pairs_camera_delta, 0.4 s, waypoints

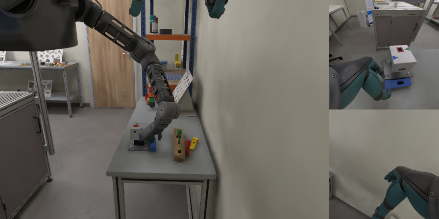R 15 -149 321, -1 94 34, 100 2 -2, 96, tips 15 -12 123, 21 106 124, 4 106 125, -13 107 122. L -53 147 1038, 17 62 77, 95 -31 4, 23, tips 15 -20 124, 15 -74 125, 6 -44 74, -10 -40 66. Base. Camera 557, 1 -94 -34

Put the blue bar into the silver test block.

R: position x=+0 y=+0 z=+0 | L: position x=-3 y=+7 z=+4 rotation rx=-2.2 ry=+2.6 rz=+18.5 grip=-1 thumb thumb_x=+0 thumb_y=+0 thumb_z=+0 index index_x=+0 index_y=+0 index_z=+0 middle middle_x=+0 middle_y=+0 middle_z=+0 ring ring_x=+0 ring_y=+0 ring_z=+0 | base forward=+0 left=+0 turn_left=+0.0
